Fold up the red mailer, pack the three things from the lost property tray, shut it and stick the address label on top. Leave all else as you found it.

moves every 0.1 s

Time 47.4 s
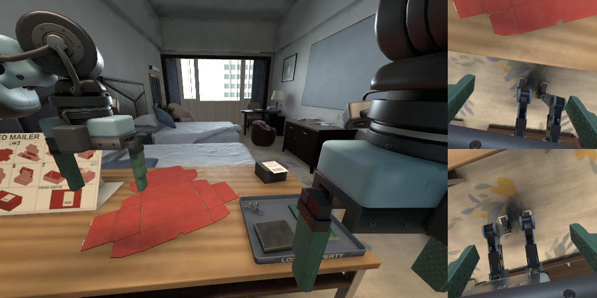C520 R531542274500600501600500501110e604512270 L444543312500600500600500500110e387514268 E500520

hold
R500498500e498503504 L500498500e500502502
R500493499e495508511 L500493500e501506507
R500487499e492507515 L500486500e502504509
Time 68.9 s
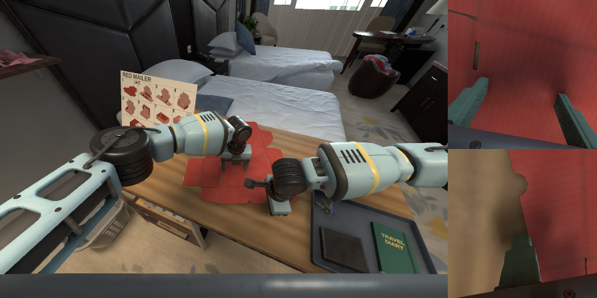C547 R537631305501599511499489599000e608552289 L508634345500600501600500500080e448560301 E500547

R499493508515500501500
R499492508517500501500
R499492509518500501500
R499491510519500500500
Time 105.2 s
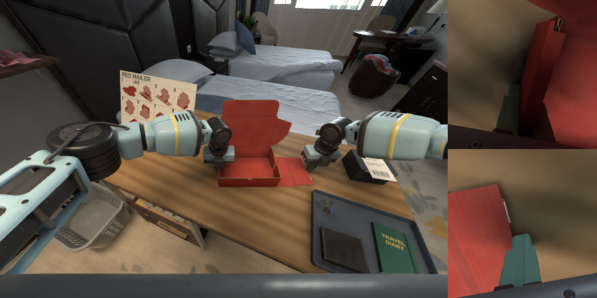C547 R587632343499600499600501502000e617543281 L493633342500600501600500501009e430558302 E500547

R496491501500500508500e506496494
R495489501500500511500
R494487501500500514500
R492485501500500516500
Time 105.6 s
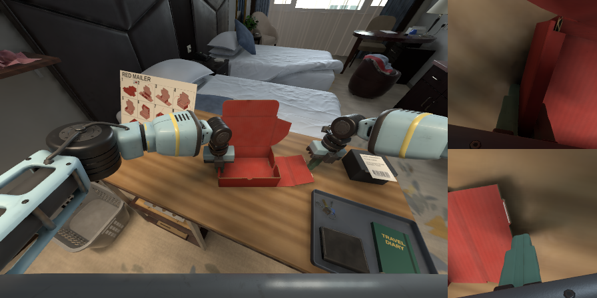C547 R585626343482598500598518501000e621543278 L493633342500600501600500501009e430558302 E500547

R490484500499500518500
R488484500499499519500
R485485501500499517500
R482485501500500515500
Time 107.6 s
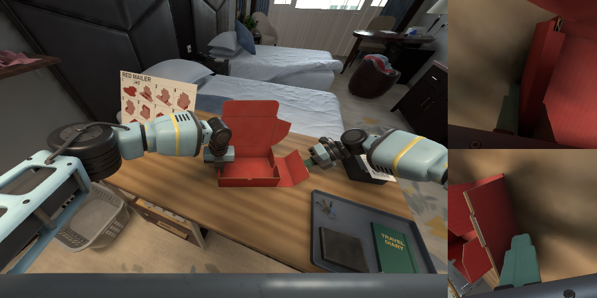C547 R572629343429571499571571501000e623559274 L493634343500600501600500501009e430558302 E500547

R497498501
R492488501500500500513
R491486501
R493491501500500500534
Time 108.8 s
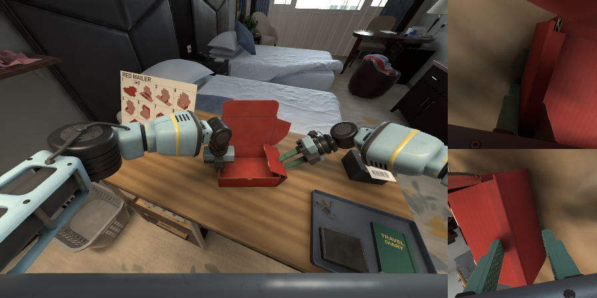C547 R554618343426567499567574501048e622557275 L493634343500600501600500501009e430558302 E500547

R475493500500499493500
R477494500500500491507
R483498501500500483500e487475516
R488503501500499473503e478465523
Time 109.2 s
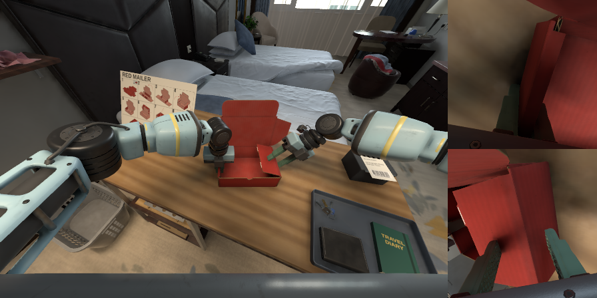C547 R545616342441581498581559502056e618550281 L492633343500600501600500501009e430558302 E500547

R493506501500499466500e468461527
R496509501500500464496e459463528
R499511502501500465500e453470527
R502514502501500469492e455484523
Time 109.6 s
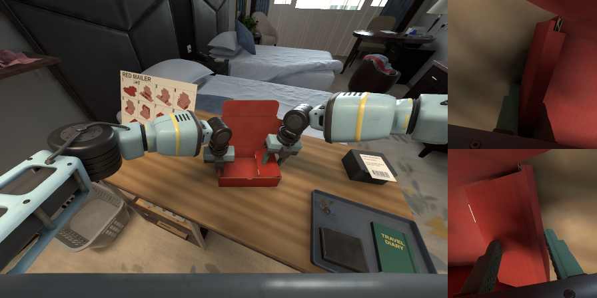C547 R543620342489599500599511502046e602535292 L493634343500600501600500501009e430558302 E500547

R503517502500500481500e472499514
R504520501500500493494
R506522500
R505522500499500500495
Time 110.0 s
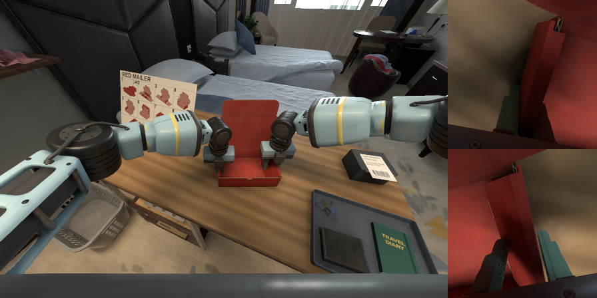C547 R545627342500600500600500502033e595536296 L493633342500600501600500501009e430558302 E500547

R504515501
R503506501500500500494
R503501501
R505499501500500499490
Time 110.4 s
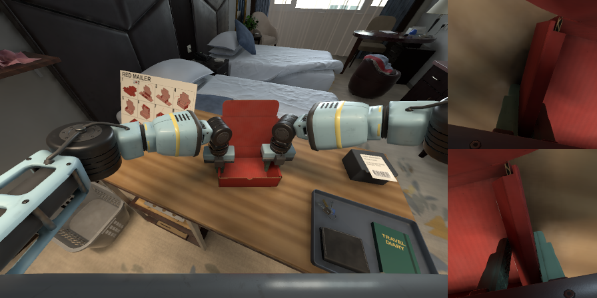C547 R546629342499600500600501502027e595538296 L493633342500600501600500501009e430558302 E500547

R505498501
R505499501500500499490
R506499500500500499490
R505499500500499499490
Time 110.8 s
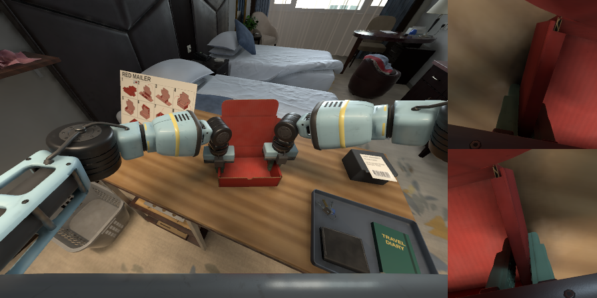C547 R548628342499600500600501502013e596537295 L493633342500600501600500501009e430558302 E500547

R505499501
R504500501500500499497
R503501501
R503502501500500499500
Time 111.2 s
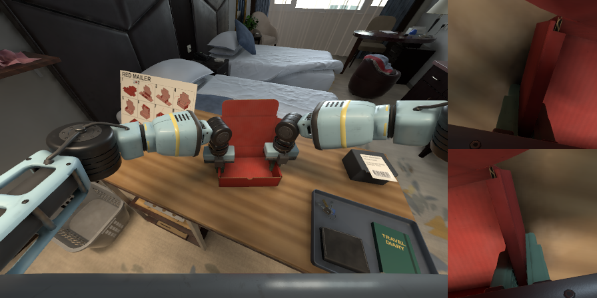C547 R548628342499600500600501502010e597537295 L493633342501600501600499501009e430558302 E500547

R502505501e503508499
R502507501e502511500
R502509500e501508500
R502512500
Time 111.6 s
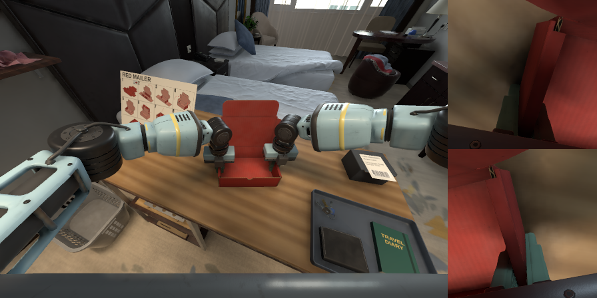C547 R548629343500600500600500502010e598540295 L493634343500600501600500501009e430558302 E500547

R502514500
R502514500
R502512500
hold
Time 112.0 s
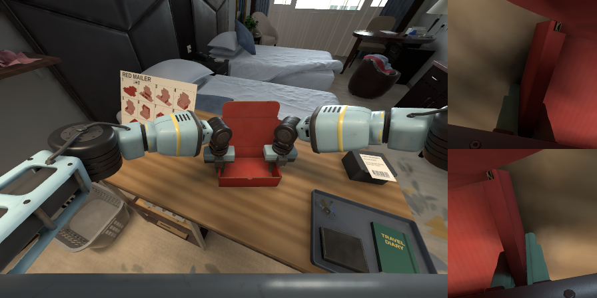C547 R548631343500600500600500502010e598541295 L493634343500600501600500501009e430558302 E500547

hold
R500501501500500500500 L500501501500500500500
hold
hold
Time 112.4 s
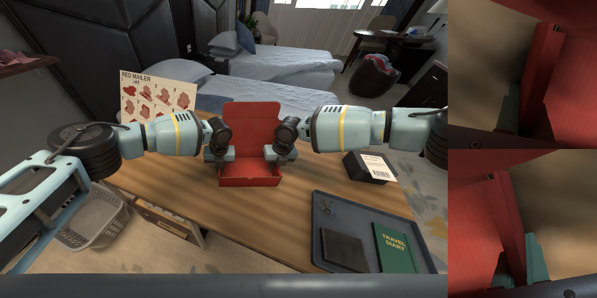C547 R548631342500600501600500502009e598541294 L493633342500600501600500501009e430558302 E500547

hold
hold
R500500500 L500500500
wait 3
R500500500500500500517 L500500500500500500517
hold
hold
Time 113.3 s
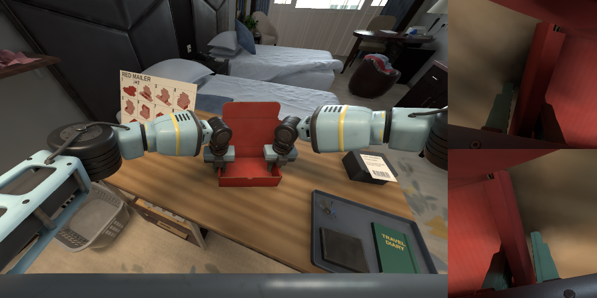C547 R548631342499600501600500502027e598541294 L493633342500600501600500501026e430558302 E500547

hold
R500497500 L500497500
R501480499499499499500 L499480499499499500500
R502463499 L497462498
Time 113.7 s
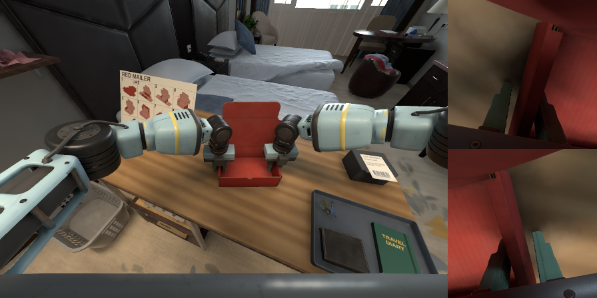C547 R548627342500600500600500502026e598539294 L493630342500600501600500502026e429556302 E500547

R501457499 L496456497
R502463498500500500540e506479494 L495461497500500500514e491477501
R506473495500501500540 L489469497500502500500
R511485490499502500540 L482477494499505500500
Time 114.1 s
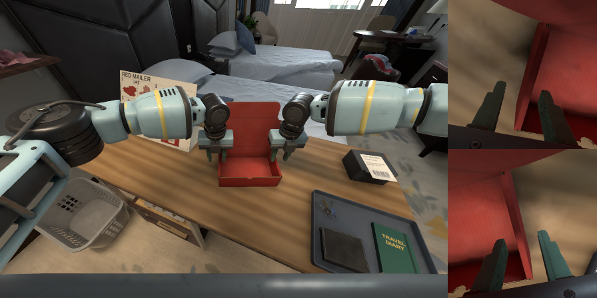C547 R549612342500600500600500502037e602530291 L491614341500600501600500502040e424546302 E500547

R518494483499503500540 L472481489499509500500
R524499476500505500540 L463483485500512500500
R532502469500506500535 L455482483500514500500e454487486
R538503463500507500500 L451482481500516500500e451486481
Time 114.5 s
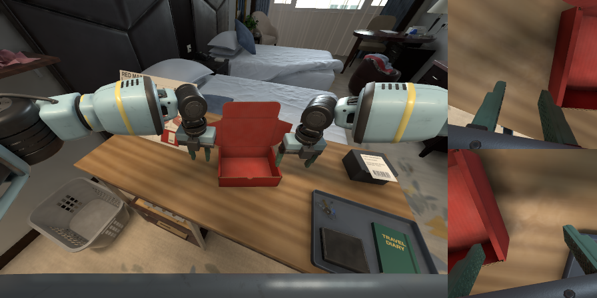C547 R561610331500600500600500495102e614529282 L474604335500600501599500484040e407541297 E500547

R540503460500508500500e541508460 L450481481500516500500
R541504459499508500500e541515456 L450481481499516501500
R542504459499508500500 L450481481499516501500
R542503459499508500500e534521445 L453483482499516500500
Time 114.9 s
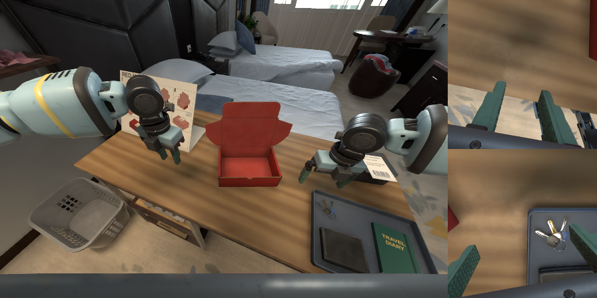C547 R576611315500600500599500484108e632534262 L455596328500600501593500463040e386537286 E500547

R541503459499507499500 L471489489500510500500
R542504459499508499500 L490497496
R542503460500508500500
R541503460500507500500
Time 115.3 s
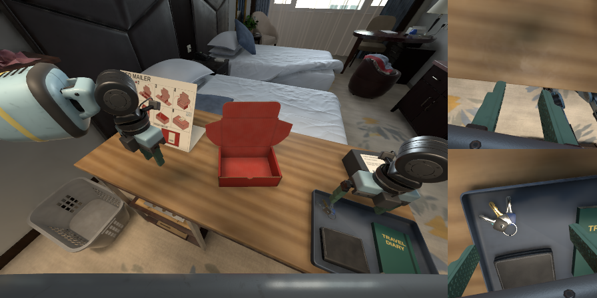C547 R595612297500600500596500473108e643544235 L445592324501600501588500452040e380536281 E500547

R541503459499508499500
R541503459499508499500
R541504459500508500500e491525435
R539504462500507500500e487522441
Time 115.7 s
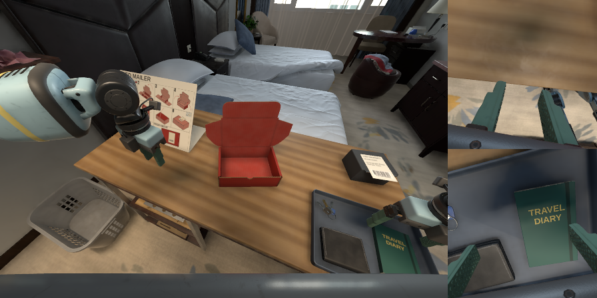C547 R615614277500600500592500460108e643555205 L445592324500600501588500453040e380536281 E500547

R524502477499504500500e491512467
R508500492
hold
hold
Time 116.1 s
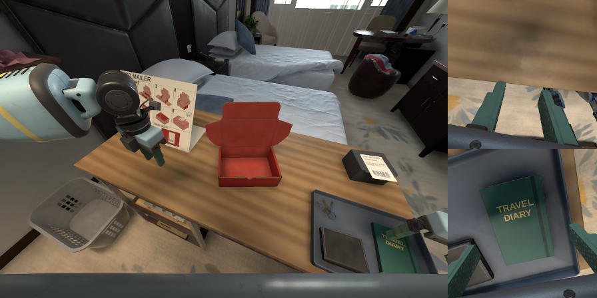C547 R622614271500600500590500457108e640558196 L445593324500600501588500453040e380536281 E500547

hold
hold
L500499500
L499498499
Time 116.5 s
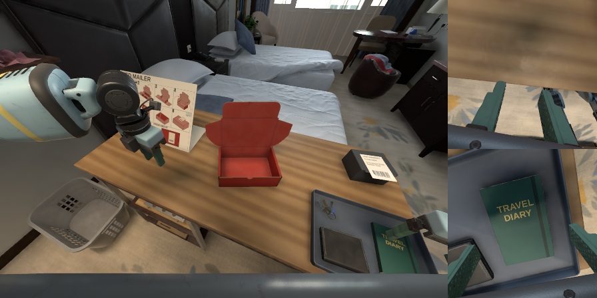C547 R622614271500600499590500457108e640558197 L445593324500600501588500453040e380536281 E500547

hold
L500499499
hold
hold
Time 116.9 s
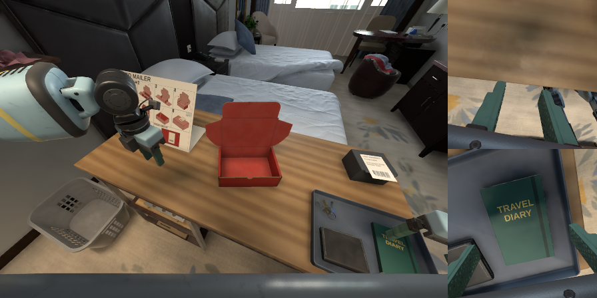C547 R622614271500600499590500457108e640558197 L445592323500600501588500453040e380536281 E500547

R497518498
R495534496
R497534496
R499525498
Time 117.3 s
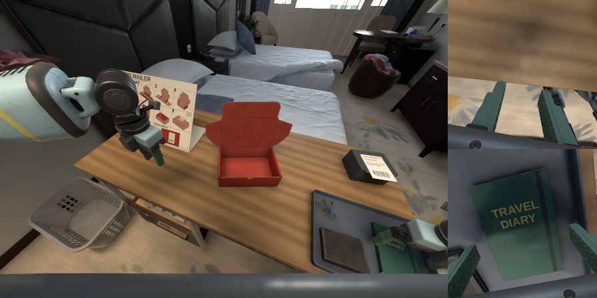C547 R620627270500600499590500457108e641557197 L445592323500600501588500453040e380536281 E500547

R500517500
R500512500
R500506499
R500502500500500500473
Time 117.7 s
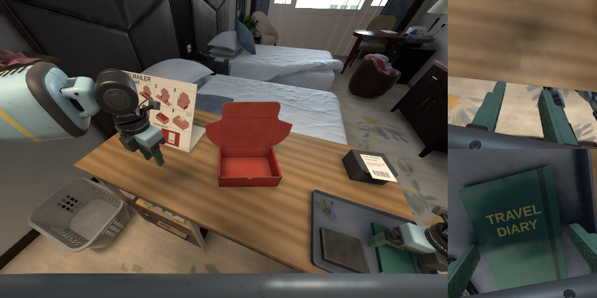C547 R620631270500600499590500457108e641556199 L445592323500600501588500453040e380536281 E500547

R500500500
hold
hold
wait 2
R499478502
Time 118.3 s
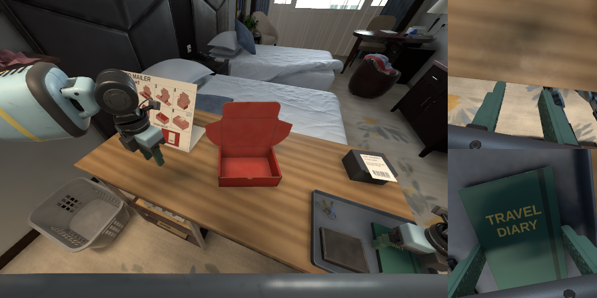C547 R620631270500600499590500457089e641556199 L445592323500600501588500453040e380536281 E500547

R496459506501499500490
R491461512500493500500
R485473519499485500500
R479484528500478500500
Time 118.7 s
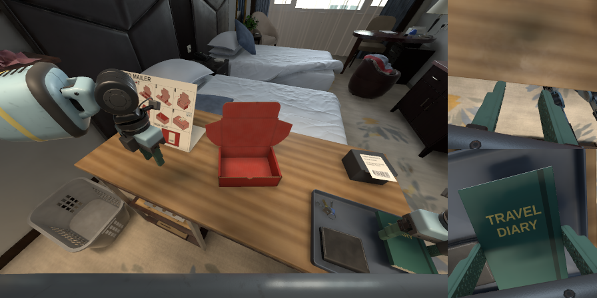C547 R616616275500600500595500467089e643554203 L445592323500600501588500453040e380536281 E500547

R473491534500473500500
R471494536500471500500
R470494537500471501500
R470494538500472501500
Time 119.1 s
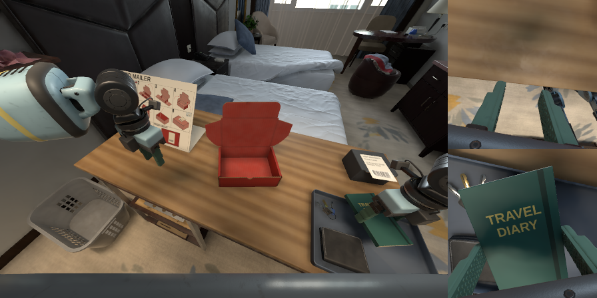C547 R604613290500600499600500510089e644547226 L445592323500600501588500453040e380536281 E500547

R470494538500471500500
R470495538500471500500e488483553
R470495538501471501500
R470494538501471501500
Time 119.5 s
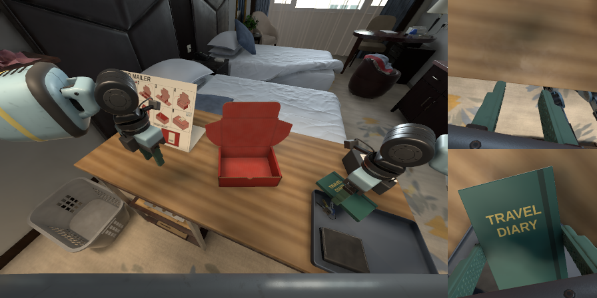C547 R591610307500600500585500552089e639540249 L445592323500600501588500453040e380536281 E500547

R469494537500471500500
R470494537500472500500
R470495538500471500500e473490540
R470495536501471501500e471491537
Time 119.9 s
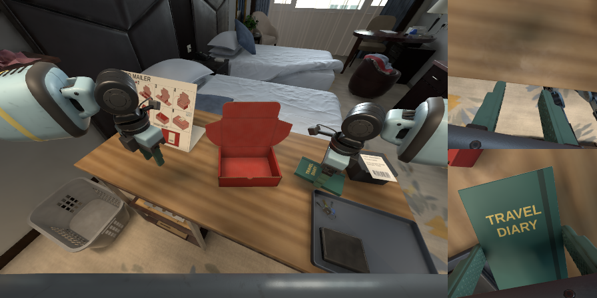C547 R579608321500600499559501581089e628536269 L445592323500600501588500453040e380536281 E500547

R468494534501472501500
R464496529500475500500
R458497523500478500500
R450497516501484500500
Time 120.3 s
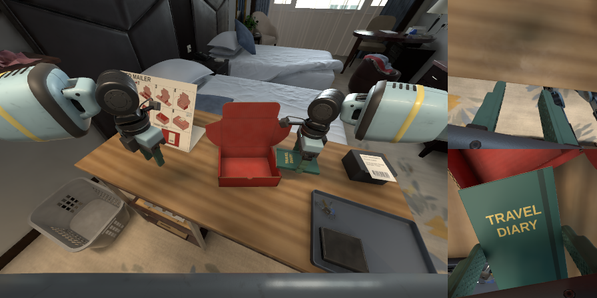C547 R563607336500600499522501598089e613535284 L445592324500600501588500453040e380536281 E500547

R442498509501489500500e460497528
R439499505500492500500e457496526
R440499503500492500500e456499523
R449501502500493501500e463502517
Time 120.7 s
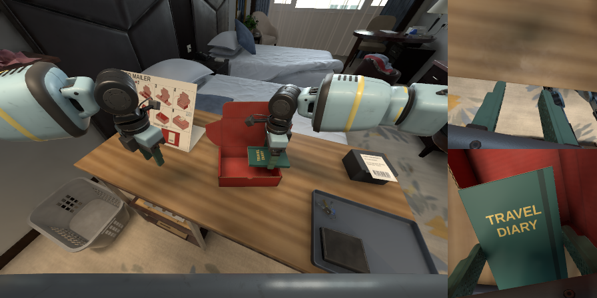C547 R538606339501600499505501600089e595534295 L445592323500600501588500453040e380536281 E500547

R460503502501495501500e470502512
R474510503501497500500
R485517504500498500500
R494530505
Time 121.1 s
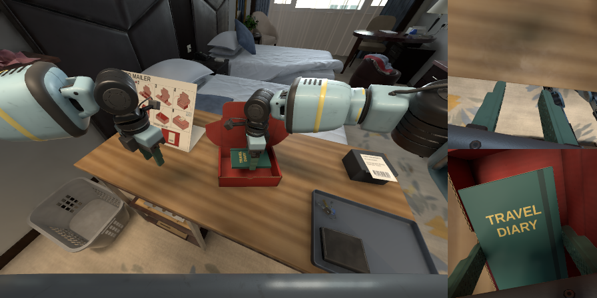C547 R522609340501600500498500600089e584537300 L445592323500600501588500453040e380536281 E500547

R499539506
R501542505
R500538503e494520501
R500528501e494513501
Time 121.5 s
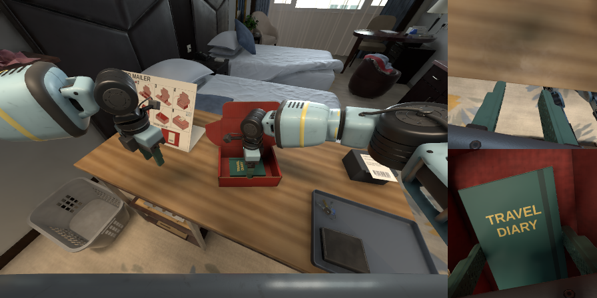C547 R521625342500600499498501600089e580547301 L445592323500600501588500453040e380536281 E500547

R500517500501500500510e497507500
R500508500501500500508
hold
R500501499499500500500
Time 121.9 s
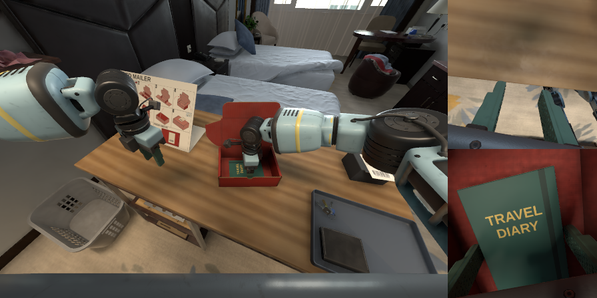C547 R521632343500600500498500600097e579550301 L445592324500600501588500453040e380536281 E500547

hold
hold
R501476499
R502452497
R504445495e513467496
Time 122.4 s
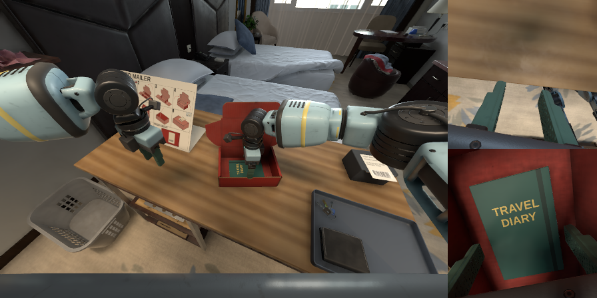C547 R522622342500600500498500600097e582544300 L445592323500600501588500453040e380536281 E500547

R508455492500500500513
R513468494500501500500
R518479496499502500500
R528490497499503500500
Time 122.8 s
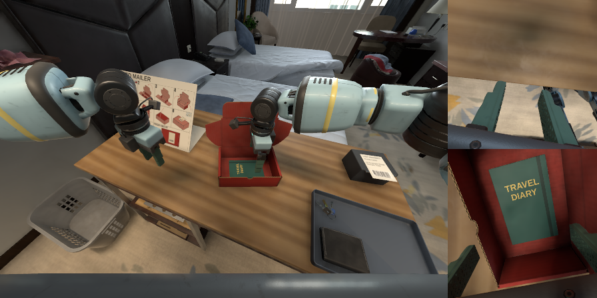C547 R527607340500600500499500600110e589535298 L445592323500600501588500453040e380536281 E500547

R537496498500504500500
R548500499500505500500e533497484
R555500499500506500500e536497480
R557500497500506500500e537500477
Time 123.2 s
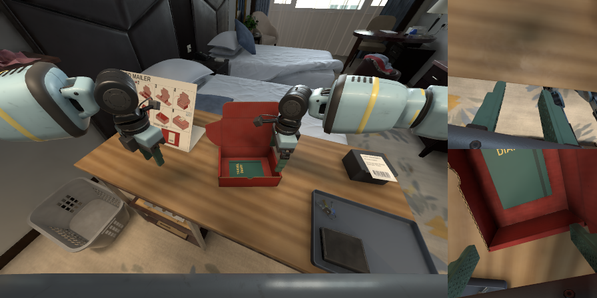C547 R547606339500600500507500600110e604534290 L445592323500600501588500453040e380536281 E500547

R555501493499506500500e536503475
R546502486500506501500e534503473
R536502478501505503500e534502469
R526503467501505506500
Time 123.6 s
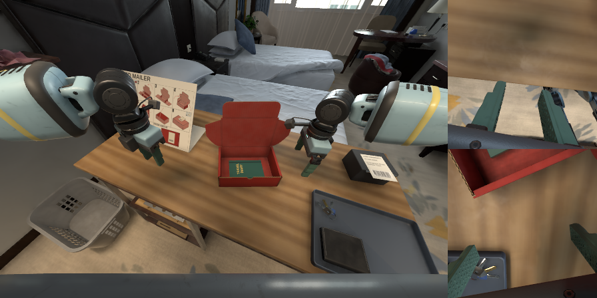C547 R568606333497600501515499599110e620535277 L445592323500600501588500453040e380536281 E500547

R519506456501504508500
R515506449502504509500
R513506445502504510500
R512507443502504510500
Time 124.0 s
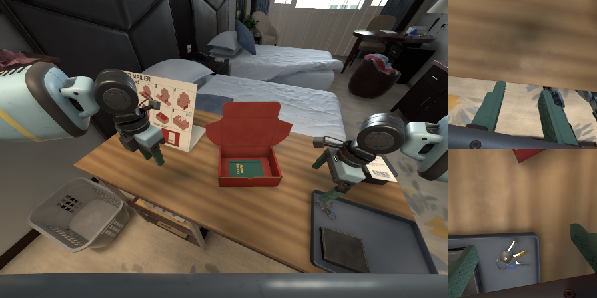C547 R575609311484599505522499598110e637541255 L445592323500600501588500453040e380536281 E500547

R512506443502504510500
R513506444502503510500
R513506444502503510500
R512506444501504510500e499518414
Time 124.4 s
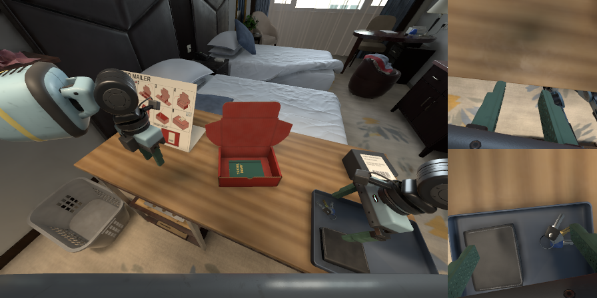C547 R581612286470595510527499596110e644548221 L445592323500600501588500453040e380536281 E500547

R511506448501504509500
R506503468501502506500
R503501489
hold
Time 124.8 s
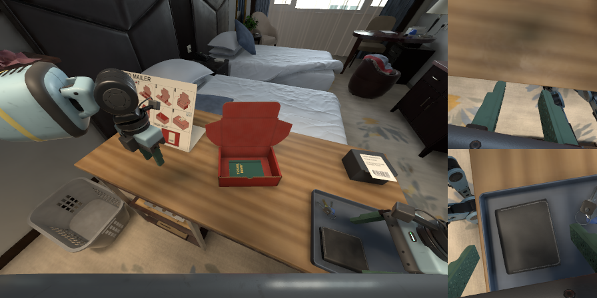C547 R584613272462591513530499595110e641552198 L445592323500600501588500453040e380536281 E500547

R500501501
R501503500500500500495
R503518501
R504533502
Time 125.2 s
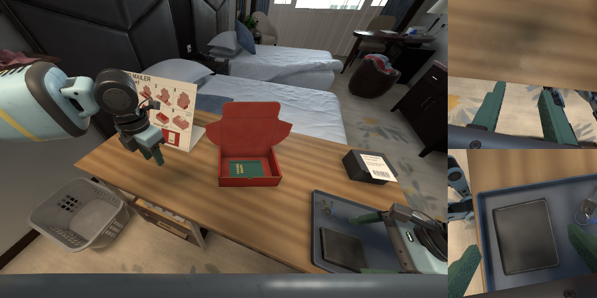C547 R584617272462591513530500595105e642552199 L445592323500600501588500453040e380536281 E500547

R503532501
R502524500
R501517499
R500512499
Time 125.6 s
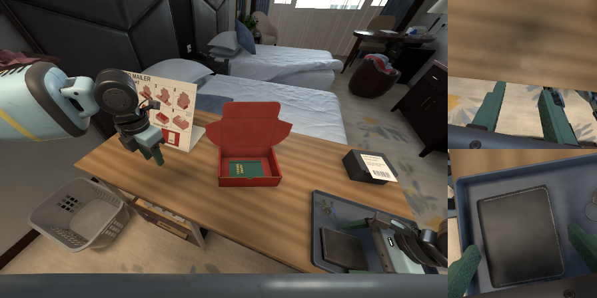C547 R585628273461591512530500595105e643551203 L445592323500600501588500453040e380536281 E500547

R500506500
R500501500500500500478
R500500500
hold
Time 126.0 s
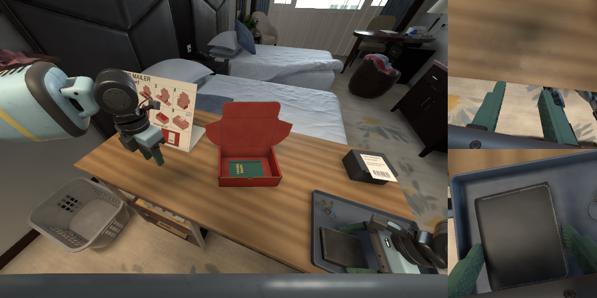C547 R585630273461591512530500595093e643550204 L445592323500600501588500453040e380536281 E500547

hold
hold
hold
R499480503499500500494
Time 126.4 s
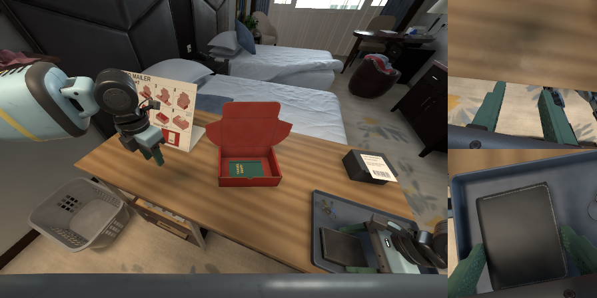C547 R585630273461591513530500595088e643550204 L445592323500600501588500453040e380536281 E500547

R498461506
R495462512500499500500
R491472521500497500500
R486482533500495500500
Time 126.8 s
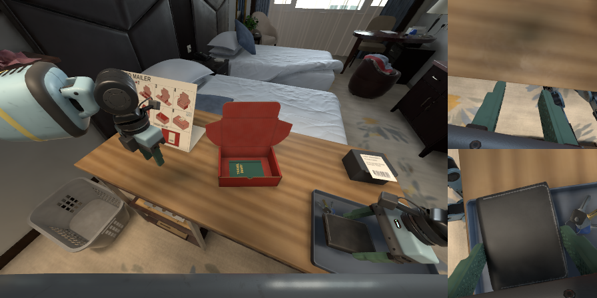C547 R583615278462592511528500596088e644550208 L445592323500600501588500453040e380536281 E500547

R483489543500494500500
R481492550500494500500
R479493553501493501500
R478493555501493501500e486488567
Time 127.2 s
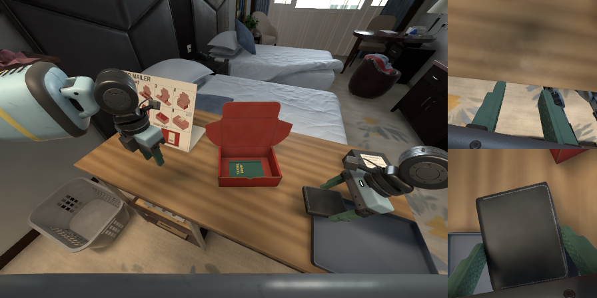C547 R575611299460592507518501598088e643546235 L445592323500600501588500453040e380536281 E500547

R478493555501493500500e482487562
R478493556501493500500e476489560
R477494554500493500500
R475493549500493500500
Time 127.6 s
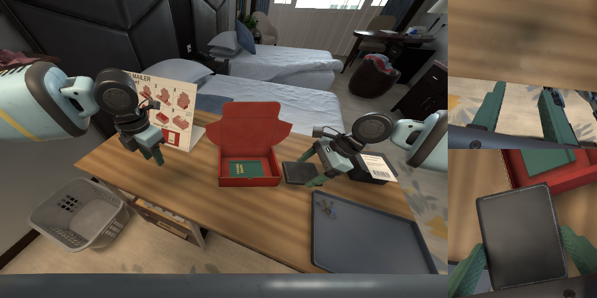C547 R563607326460591501506501600088e633541262 L445592323500600501588500453040e380536281 E500547

R471495541501494500500
R465496531501496500500
R459498521501497500500e470496532
R450499513501498500500e469494529
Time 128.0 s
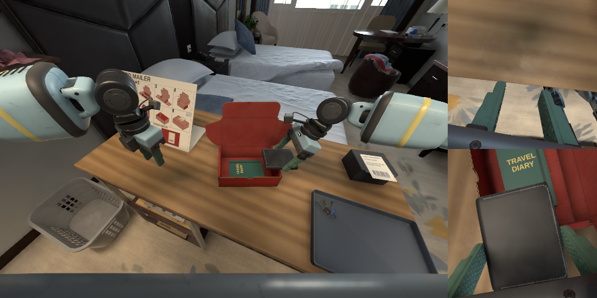C547 R546606338460591500499500600088e619541280 L445592324500600501588500453040e380536281 E500547

R445499506e467496528
R448501502500499500500e469499524
R456501502
R469505503500499501500
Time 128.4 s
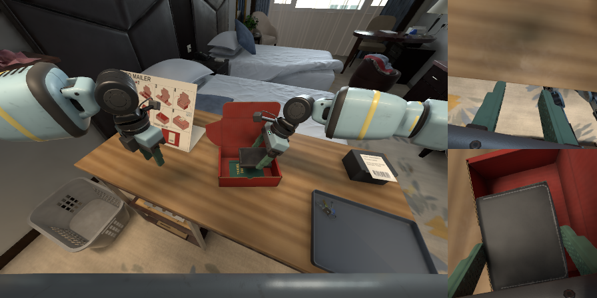C547 R525606340460592499498500600088e605540290 L445592323500600501588500453040e380536281 E500547

R481512503
R491524505
R497532507e490515506
R500536505
